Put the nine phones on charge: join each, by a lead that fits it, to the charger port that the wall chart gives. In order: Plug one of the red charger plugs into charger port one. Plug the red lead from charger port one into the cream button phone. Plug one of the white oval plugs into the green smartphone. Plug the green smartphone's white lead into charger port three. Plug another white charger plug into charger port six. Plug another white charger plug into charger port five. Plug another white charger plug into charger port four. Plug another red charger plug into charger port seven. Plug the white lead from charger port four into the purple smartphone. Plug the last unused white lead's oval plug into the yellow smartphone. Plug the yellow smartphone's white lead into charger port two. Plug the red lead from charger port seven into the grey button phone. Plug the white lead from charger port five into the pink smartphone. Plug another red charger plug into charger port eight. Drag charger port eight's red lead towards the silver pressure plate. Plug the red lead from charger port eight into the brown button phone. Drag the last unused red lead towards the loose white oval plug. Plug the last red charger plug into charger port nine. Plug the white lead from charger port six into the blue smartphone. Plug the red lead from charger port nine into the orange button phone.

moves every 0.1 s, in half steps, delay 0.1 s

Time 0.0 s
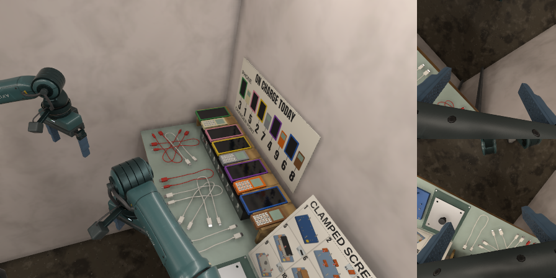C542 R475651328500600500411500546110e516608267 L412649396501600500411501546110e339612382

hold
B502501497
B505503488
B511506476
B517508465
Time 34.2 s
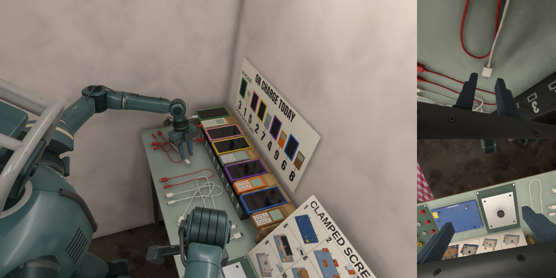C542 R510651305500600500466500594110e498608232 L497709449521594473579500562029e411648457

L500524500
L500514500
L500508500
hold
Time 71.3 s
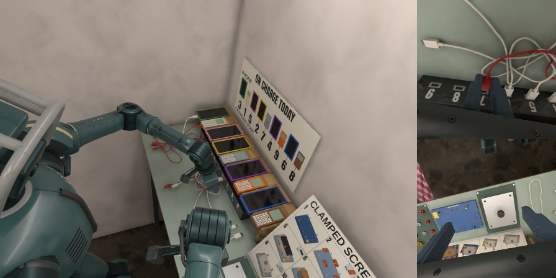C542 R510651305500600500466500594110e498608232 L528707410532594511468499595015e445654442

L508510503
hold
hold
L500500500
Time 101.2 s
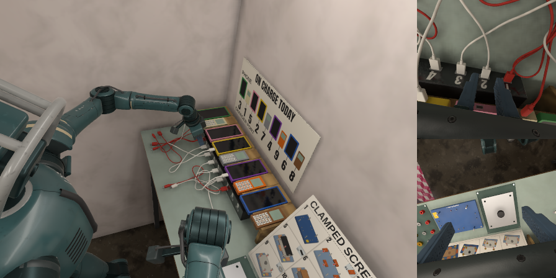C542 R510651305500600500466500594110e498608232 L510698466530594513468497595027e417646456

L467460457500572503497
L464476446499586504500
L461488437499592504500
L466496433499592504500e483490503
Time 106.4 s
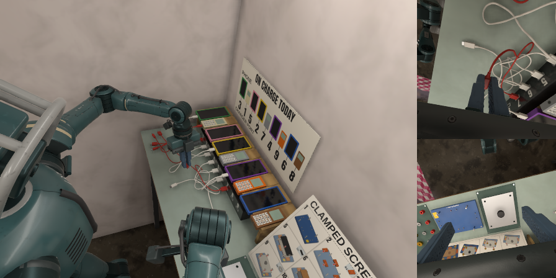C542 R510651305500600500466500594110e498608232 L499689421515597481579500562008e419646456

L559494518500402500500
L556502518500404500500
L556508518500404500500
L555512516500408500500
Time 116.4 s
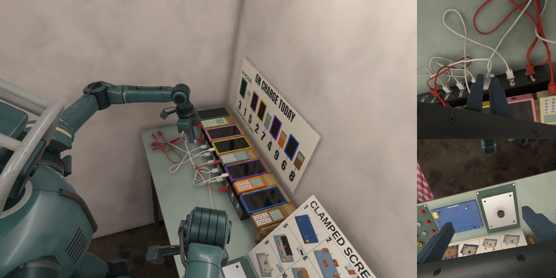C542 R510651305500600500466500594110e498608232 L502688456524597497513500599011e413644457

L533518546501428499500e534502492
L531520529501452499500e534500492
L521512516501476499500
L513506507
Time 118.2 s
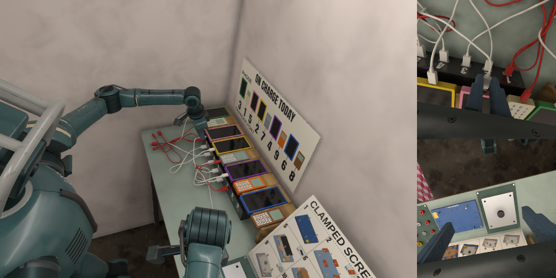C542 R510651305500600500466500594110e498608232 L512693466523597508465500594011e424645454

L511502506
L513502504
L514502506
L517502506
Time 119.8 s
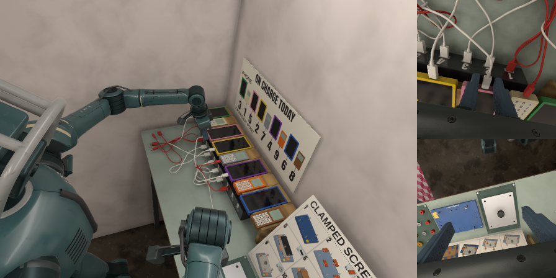C542 R510651305500600500466500594110e498608232 L514692467521597508466500594023e427645453

L480474500501488499500
L463464505501472499503
L442468517501450499500
L425476531501430496500
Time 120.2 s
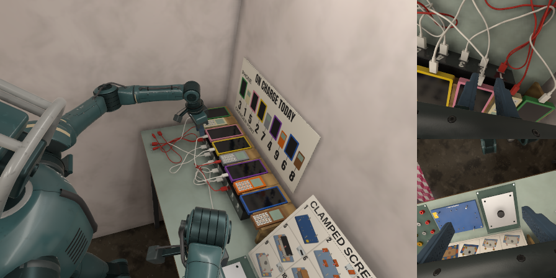C542 R510651305500600500466500594110e498608232 L508686468521597512451500587026e423643455

L414488538504420496500
L412496541504416496500e438490510
L413500542504416496500e446486508
L413504545504416499503
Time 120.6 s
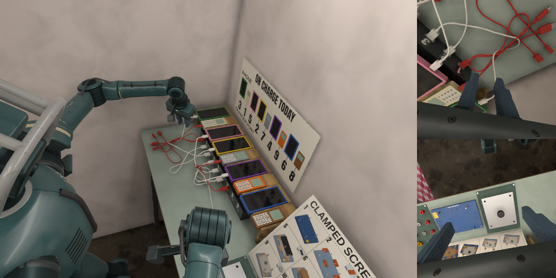C542 R510651305500600500466500594110e498608232 L489684476512596525410500543026e409642458

L414512544506416500500
L416518542506418500500
L422528540506418500500
L434536536504424501500
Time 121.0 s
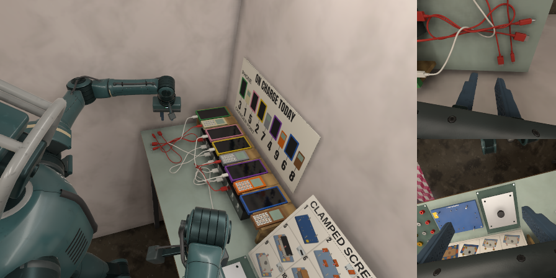C542 R510651305500600500466500594110e497609232 L470687486494595532402500481029e399641459

L456534523503446503500
L480524511501470501500
L494512503501488501500
hold
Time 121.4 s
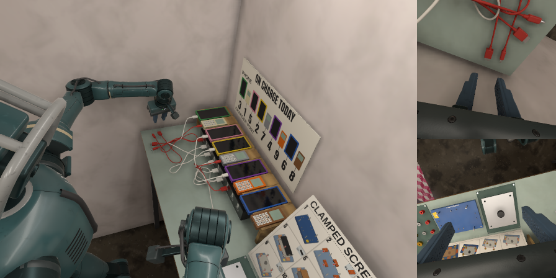C542 R510651305500600500466500594110e497609232 L462694491482594529415500448029e398642459

hold
L500508500
L501522499499500499500
L501544499497500497500
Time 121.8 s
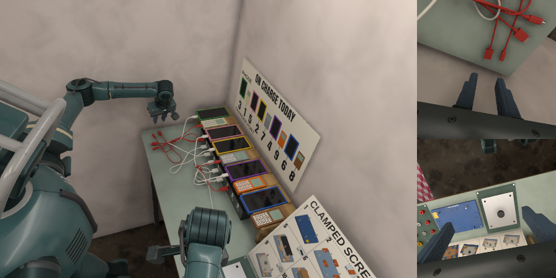C542 R510651305500600500466500594110e497609232 L462696491482594529415500447029e398643459

L503560497496502496500
L501566499496502496500
L501562499496502499500
L501546499496502499500
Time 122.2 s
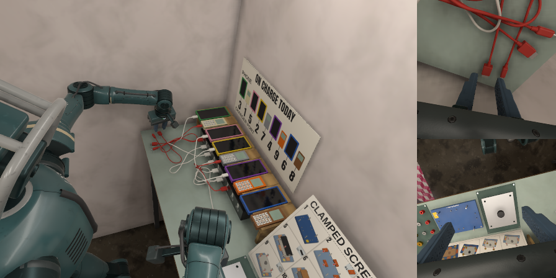C542 R510651305500600500466500594110e497609232 L463710490484595526414500448029e398646458

L501528501
L499516501
L500508500
hold
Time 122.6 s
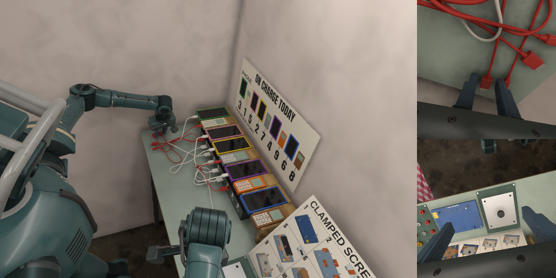C542 R510651305500600500466500594110e497609232 L463714490485596525414500449029e399647458

hold
L500502500500500500478
hold
hold
hold
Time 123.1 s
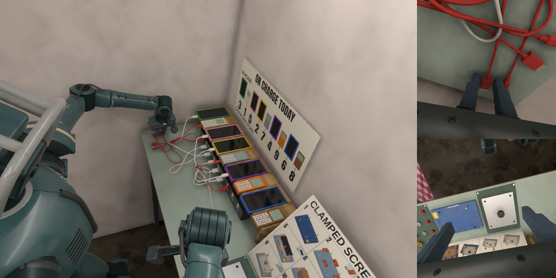C542 R510651305500600500466500594110e497609232 L463714490485596525414500449018e399647458

hold
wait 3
L500494500
L500484497500502500500
L503462492500506500500
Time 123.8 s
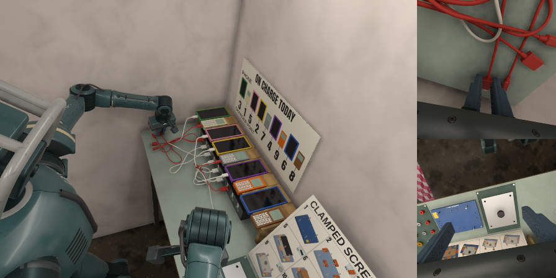C542 R510651305500600500466500594110e498609232 L463713490485596525414500449015e398647458

L507444479500514500500
L516440456500522500500e487478501
L524446435500528500500
L528458423500530500500
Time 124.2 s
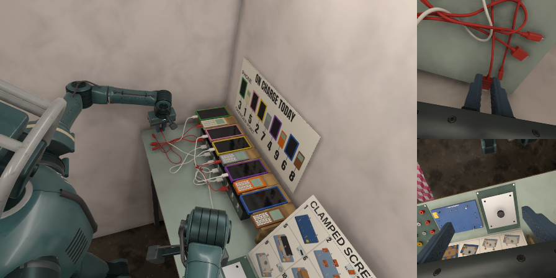C542 R510651305500600500466500594110e498608232 L464703485488596527409500458015e396644459

L530468416499530501500
L531474414499530501500
L531478411499530501500
L531482411499530501500
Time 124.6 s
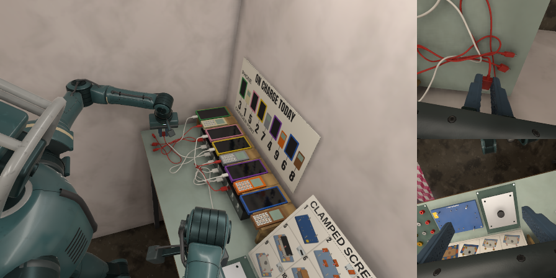C542 R510651305500600500466500594110e498608232 L471694464495595530401500484015e400643459

L531484411499530499500e535498499
L531486411499530499500
L531488411500530500500
L531490409499530501500
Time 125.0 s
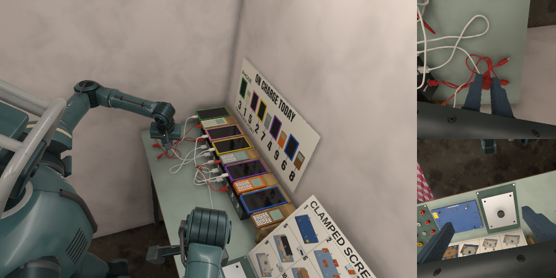C542 R510651305500600500466500594110e498609232 L477691447502595530400500504015e406643458

L533490407499530501500
L533490410500530500500
L533490410499532499500
L531492411497530500500
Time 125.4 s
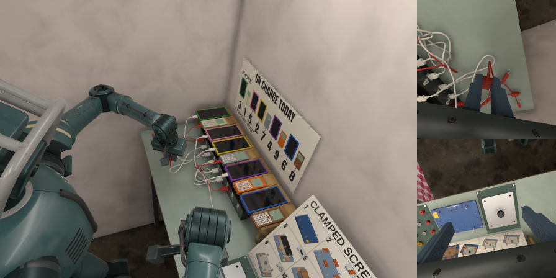C542 R510651305500600500466500594110e497608232 L484689426508595529404500527015e420646456

L531494409499530501500e568490476
L531494409500530500500e571478470
L531494409499530499500e568482467
L531496409499532499500e566480464
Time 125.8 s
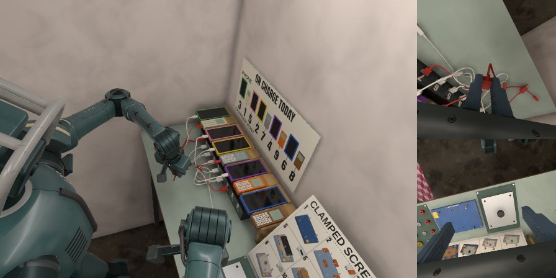C542 R510651305500600500466500594110e498608232 L492687404515595526414500552015e439643448

L533494410499532499500e567474454
L533494410497530500500e563482453
L531496409497530500500
L531496409500530500500
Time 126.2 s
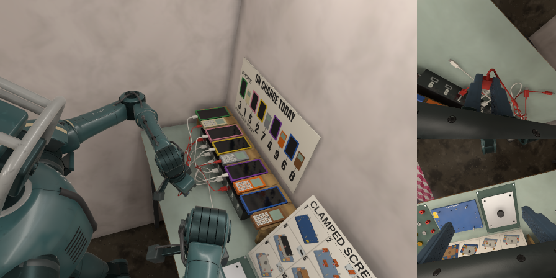C542 R510651305500600500466500594110e498608232 L499686384521596521429500571015e453640437

L531494409500530500500
L531496409499530499500
L531498409499530499500
L531498409499530499500
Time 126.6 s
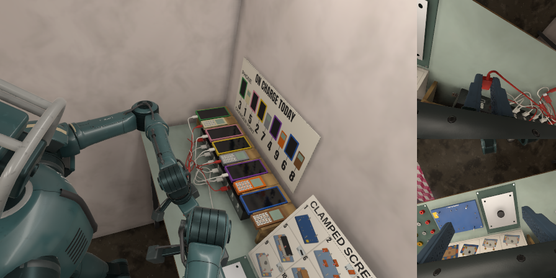C542 R510651305500600500466500594110e498608232 L505685363525596516448499585015e465640423

L530496413497530500500e535494438
L522496437497522500500e523490455
L512498463499512499500
L505500485
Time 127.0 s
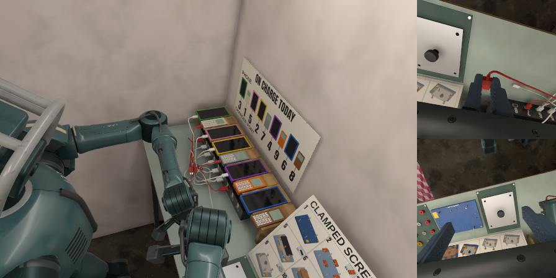C542 R510651305500600500466500594110e498608232 L511685348527596511465499594015e471638413

hold
hold
hold
hold
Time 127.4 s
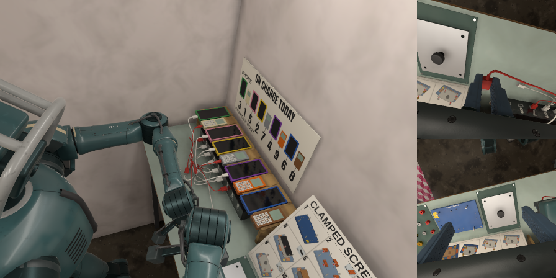C542 R510651305500600500466500594110e498608232 L511685346528595510466500594015e471638412

hold
hold
hold
hold
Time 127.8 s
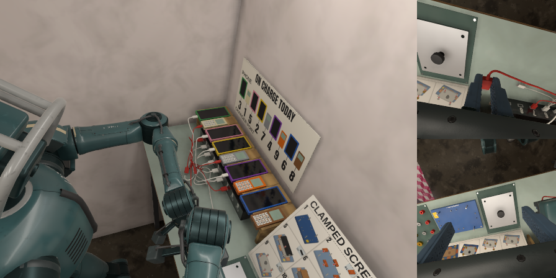C542 R510651305500600500466500594110e498608232 L511685346528596510465500594015e471638412

L500500503500496500500
L498500507500492500500
L497500514500484500500
L497500523500476500500
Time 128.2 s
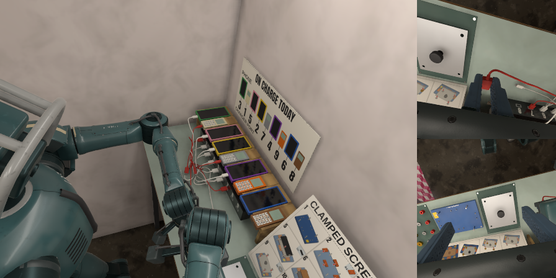C542 R510651305500600500466500594110e498608232 L511685347527596511463500593015e471638412

L497500528500472500500
L494500528500472500500
L494500528501472501500
L497500525501474501500
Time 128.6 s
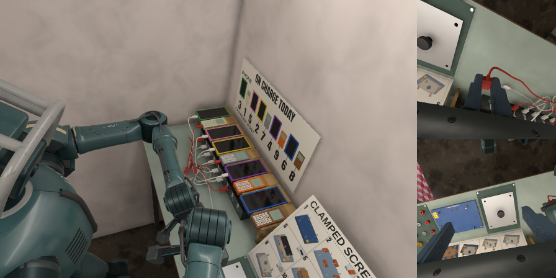C542 R510651305500600500466500594110e498608232 L510685353525595516445500584015e470639415

L498500518500480500500
L498500510500488500500
L499500504
hold
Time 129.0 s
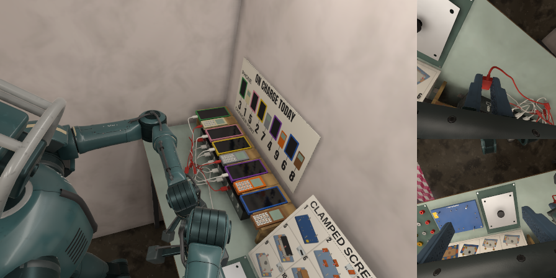C542 R510651305500600500466500594110e498608232 L509685357522596520433500574015e469639416

hold
L504496507500502500500
L510492519500504500500
L525486543500512497500
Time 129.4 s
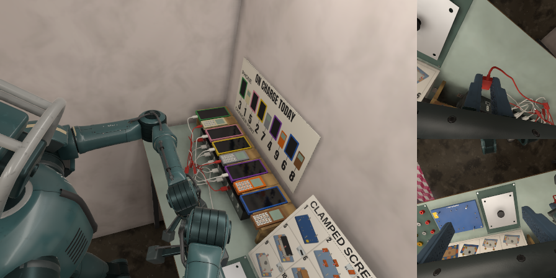C542 R510651305500600500466500594110e498608232 L510684358522596520433500575015e468639417

L538486569501518496500
L545492584503520497500e468488550
L549500589503522497500e465490550
L549508589501522496500
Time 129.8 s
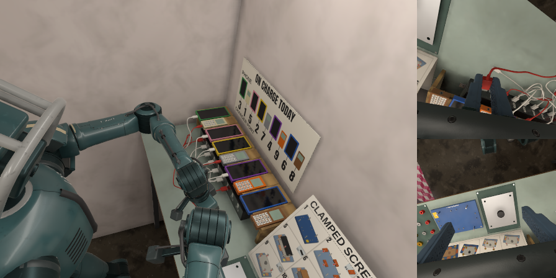C542 R510651305500600500466500594110e498608232 L519682374526595518444500583015e462637428

L549516589501522496500
L547528586503522497500
L540542576503520497500
L529558553500516497500
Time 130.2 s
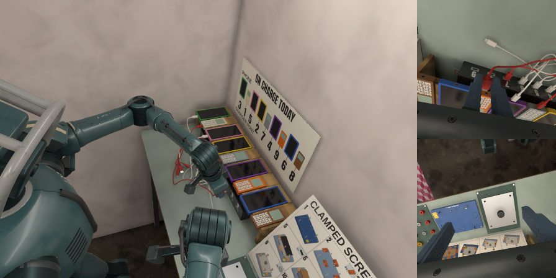C542 R510651305500600500466500594110e498608232 L528686390530594514457500590015e456639434

L515570530500512497500
L507570513
L503566503e497526497
L501550499e501516496
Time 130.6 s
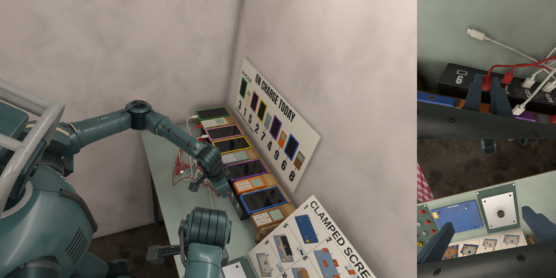C542 R510651305500600500466500594110e498608232 L533700399533594512465500594015e453646436

L501538501
L503522500
L501510499
L500504500
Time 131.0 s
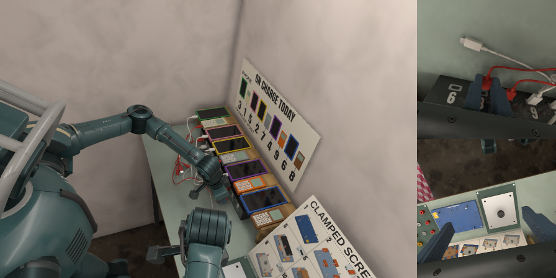C542 R510651305500600500466500594110e498608232 L533709399533594512465500594015e454650435

hold
hold
hold
hold
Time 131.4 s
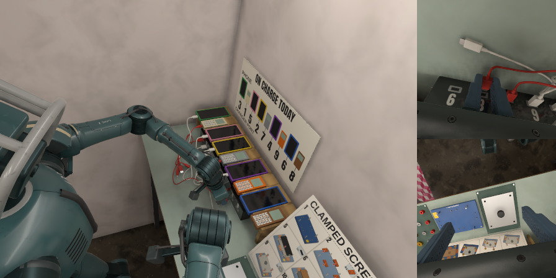C542 R510651305500600500466500594110e498608232 L533710399533594512465500594015e454650436

L503498500
L507498502501500501500
L508498503
L508500503
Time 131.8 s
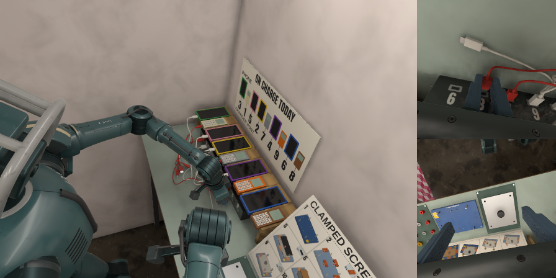C542 R510651305500600500466500594110e498608232 L534709399533594512465500594015e454650435

L508500503
L510500504
L510500504
L511502506
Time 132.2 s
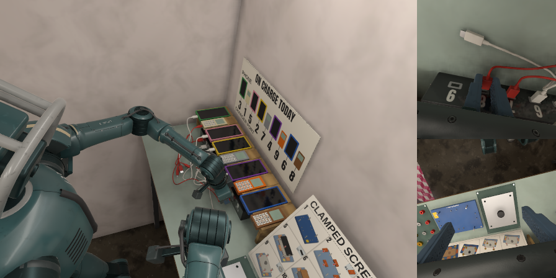C542 R510651305500600500466500594110e498608232 L536709400532594512465500594015e455650434

L513502504
L514502506
L515502507
L518502507
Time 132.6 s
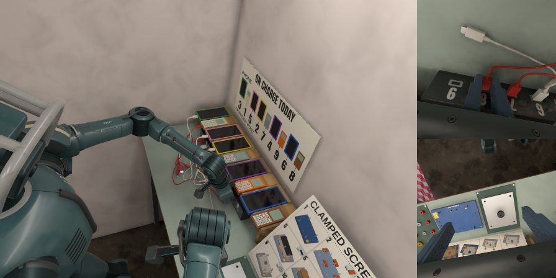C542 R509651305500600500466500594110e497608232 L537709400531594512465499594015e456650433

L518502507
L514502506
hold
hold
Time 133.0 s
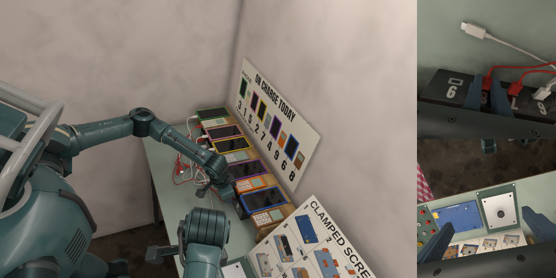C542 R509651305500600500466500594110e497608232 L538709400531594512465499594015e457650432

hold
L506500503501500499500
L501500501500500500512
L500500500
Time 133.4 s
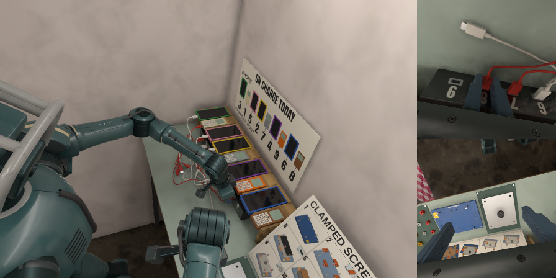C542 R510651305500600500466500594110e498608232 L538709400531594512465499594015e457650432

L499500499
hold
hold
L497494500
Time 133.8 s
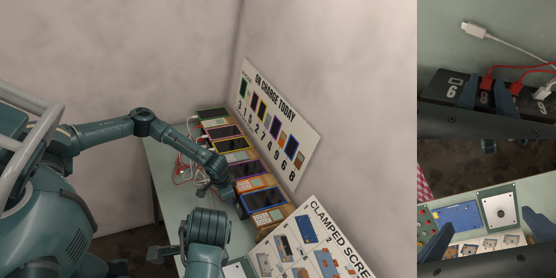C542 R510651305500600500466500594110e498608232 L538709400531594512465499594027e457650433

L494486497
L489466494
L483446494
L477430497e488464517
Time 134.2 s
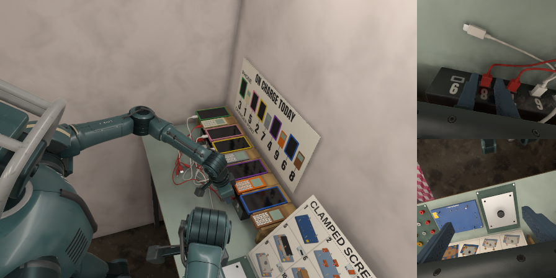C542 R510651305500600500466500594110e498608232 L536703399531594512465499594027e455647434

L472426502500500503500e487462518
L457440525499500504500e470468532
L444462551499500504500
L438478571499500504500
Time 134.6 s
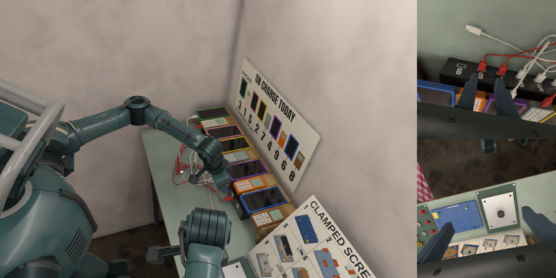C542 R510651305500600500466500594110e498608232 L528689403529595512465499594027e448640442

L435490580497500506500
L435496582497500506500
L438500582497500506500
L439500581497500506500e427492531
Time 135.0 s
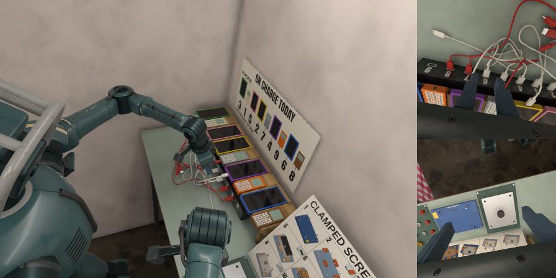C542 R510651305500600500466500594110e498608232 L514687421527596510466500594027e431640452

L439502584498500507500
L438502585500500506500
L439508584499500504500
L442516578497500506500
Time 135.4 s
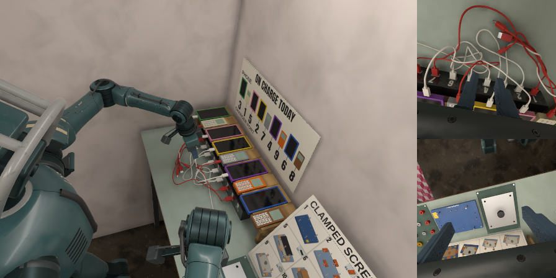C542 R510651305500600500466500594110e498608232 L500687440523597509466500594027e414639458

L449524568
L468526545499500504500
L486522520
L496514507
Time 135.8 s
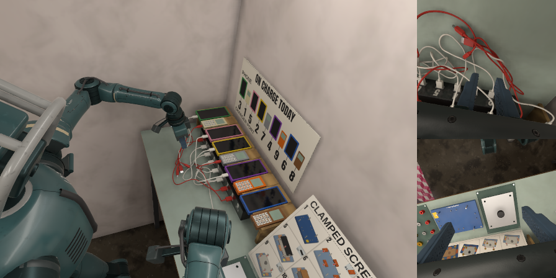C542 R510651305500600500466500594110e498608232 L492692452520598507466501594027e406640459

hold
hold
hold
L499494493501488501500
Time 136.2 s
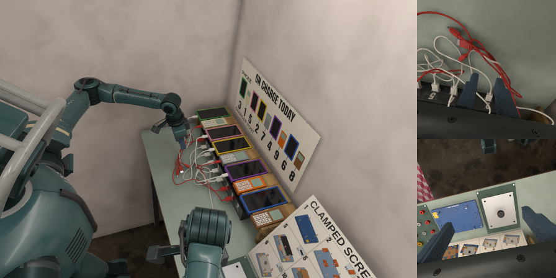C542 R510651305500600500466500594110e498608232 L491694453520598507466500594027e405640459

L497488483500474500496
L496482459500450500500
L491482436500426500493e528492498
L489492422500412500500e543492495
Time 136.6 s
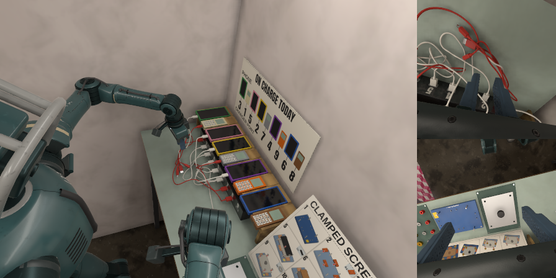C542 R510651305500600500466500594110e498608232 L490691448517598511447500585023e407640458

L486504419500408500500
L487516421500406500500
L490526423500406500500
L490542435500410500500
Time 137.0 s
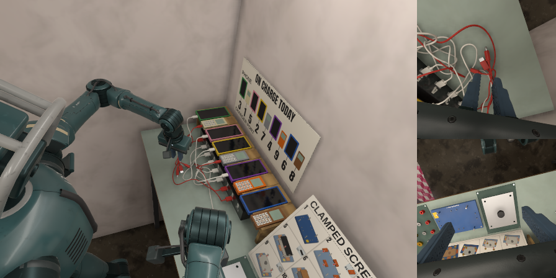C542 R510651305500600500466500594110e498608232 L487692428504598521402500522020e422642456

L490550449500416500500e547520482
L493544470500438500500e531514486
L499526487499466499500e514514492
L499512496499484499500
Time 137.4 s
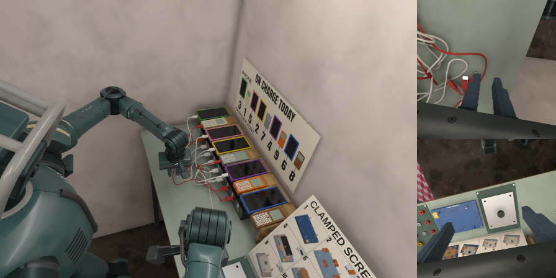C542 R510651305500600500466500594110e498608232 L485702419493598521405500469020e429646453

L500504500
hold
L500500500
L500500500
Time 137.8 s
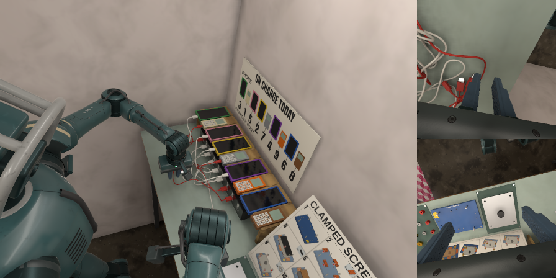C542 R510651305500600500466500594110e498608232 L485703419493598520406500465020e429646453

L500504500
L500510503
L499524504
L500534506
